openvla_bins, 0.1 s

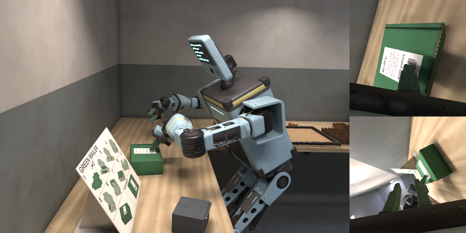R -142 1 1719, -35 42 -84, 23 90 36, 30. L -119 166 1503, -62 70 37, 79 54 29, 0. Base. Camera 631, 3 -97 -25

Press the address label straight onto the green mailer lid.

128 128 128 128 128 128 70 128 124 127 129 128 128 93 128 128 128
